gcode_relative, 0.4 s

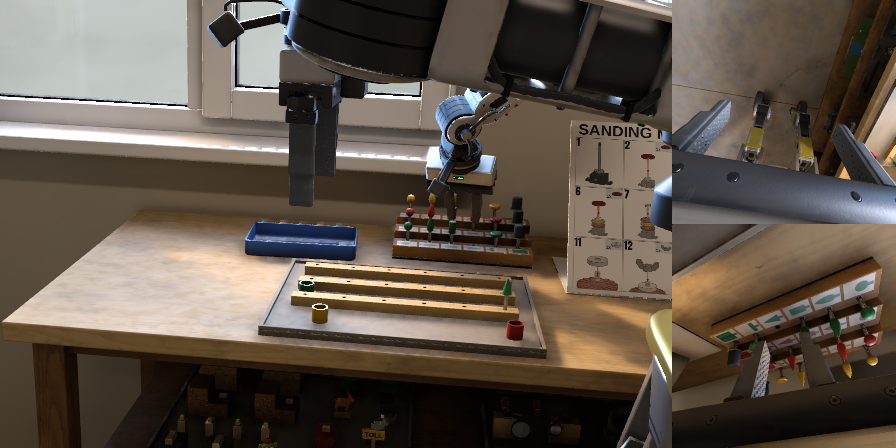R 257 -646 98, -10 -50 -86, 98 -17 -1, 34. L 398 64 314, 0 0 -100, 0 -100 0, 110. Base. Camera 259 846 502, 14 -95 -28, -99 -16 4

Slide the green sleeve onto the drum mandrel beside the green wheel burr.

T1 G91 G1 X42.3 Y32.1 Z-1.9 A20.8 B-2.9 C27.7 S33.6
